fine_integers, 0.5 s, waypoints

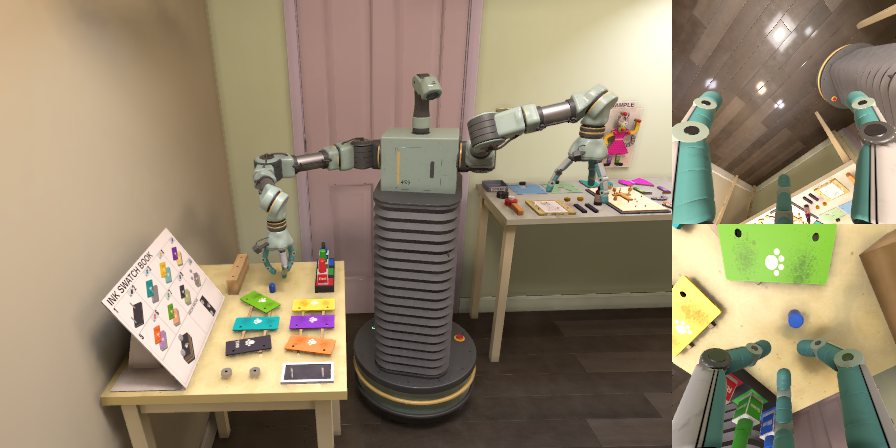R 509 -391 68, -1 0 -100, -81 -59 1, 35, tips 0 -25 146, 22 13 146, -22 12 146. L 361 476 336, 0 0 -100, 0 -100 0, 142, tips 0 82 147, 71 -41 147, -71 -41 147. Base. Camera 1708 129 777, -89 -25 -39, -25 97 -4
50934,-39080,6787,27971,-14279,-190,3477,0,-2542,14640,2212,1275,14644,-2191,1247,14627,36091,47616,33597,31412,-3,-24,14210,0,8201,14657,7110,-4105,14652,-7110,-4105,14653,0,0,0

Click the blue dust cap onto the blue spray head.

53324,-41961,5262,28178,-13922,-24,3535,0,-2558,14643,2168,1254,14590,-2155,1230,14570,36091,47614,33593,31415,-2,-46,14210,0,8202,14656,7110,-4105,14652,-7110,-4105,14652,1,2,-1
